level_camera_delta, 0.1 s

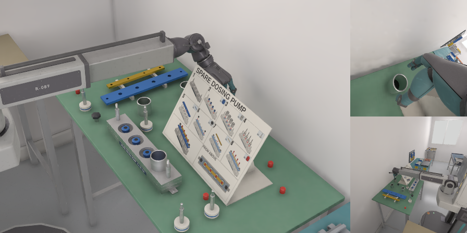R 166 1119 1540, 1 100 0, 89 -1 -46, 82, tips 15 -1 122, 24 95 122, 6 96 123, -8 31 78, -18 32 70. Base. Camera 1220, -1 63 78, 100 1 0

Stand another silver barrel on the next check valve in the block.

R500516500500501500501t500499500i500500500m500500500r500500500l500500500
